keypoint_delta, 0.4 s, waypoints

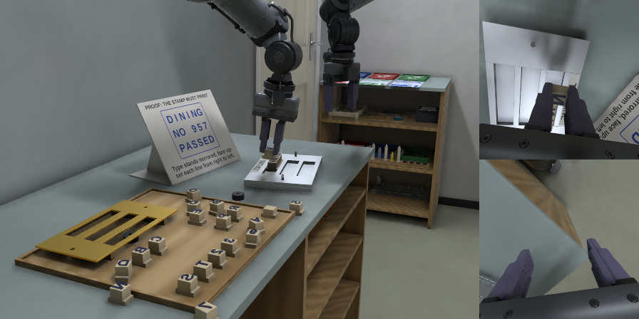R 287 268 1473, 0 100 0, 87 0 48, 74. L 67 305 1149, -13 99 4, -96 -14 25, 20. Base. Camera 382, 0 28 96, 100 1 0

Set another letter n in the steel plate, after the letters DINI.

R500500499500501499500501499 L504529508509501497491498503 B500500500
